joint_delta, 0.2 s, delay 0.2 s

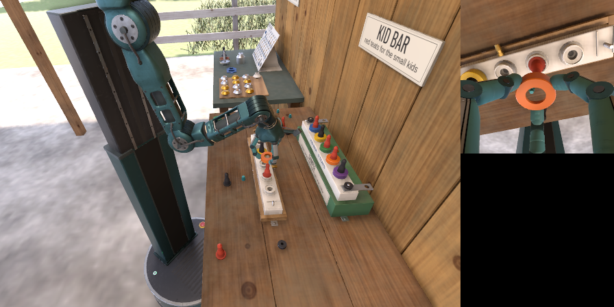R joints -33 5 115 31 -93 137, 342 240 158, -1 0 -100, -8 -100 0, 42, tips 0 -30 151, 23 13 151, -27 16 151. Torso joints 840. Base. Camera 681 -364 747, -51 58 -64, 78 62 -5

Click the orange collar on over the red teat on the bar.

R500494485501521488485t500539477i456474462m546473463
